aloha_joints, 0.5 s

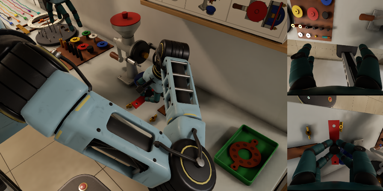R joints 22 52 -33 117 -105 80 136, 410 -157 73, 3 46 -89, 6 88 46, 7, tips 19 -13 130, 19 10 130, -19 11 130, -19 -12 130. L joints 90 65 -80 118 95 -99 142, 417 253 223, 0 0 -100, 0 -100 0, 112, tips 19 66 131, 19 -66 131, -19 -66 131, -19 66 131. Torso joints 704. Base. Camera -2 -539 595, 52 51 -69, 64 -76 -8
[1.571, 1.142, -1.401, 2.051, 1.651, -1.720, 2.487, 1.00, 0.019, 0.066, 0.131, 0.019, -0.066, 0.131, -0.019, -0.066, 0.131, -0.019, 0.066, 0.131, 0.379, 0.906, -0.581, 2.034, -1.836, 1.396, 2.366, 0.06, 0.019, -0.013, 0.130, 0.019, 0.010, 0.130, -0.019, 0.011, 0.130, -0.019, -0.012, 0.130, 0.704, 0.000, 0.000, 0.000]

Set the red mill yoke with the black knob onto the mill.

[1.571, 1.142, -1.402, 2.052, 1.650, -1.720, 2.487, 1.00, 0.019, 0.066, 0.131, 0.019, -0.066, 0.131, -0.019, -0.066, 0.131, -0.019, 0.066, 0.131, 0.238, 0.892, -0.370, 1.854, -1.441, 1.235, 2.016, 0.00, 0.019, 0.000, 0.124, 0.019, -0.012, 0.119, -0.019, -0.011, 0.119, -0.019, 0.011, 0.119, 0.704, 0.000, 0.000, 0.000]
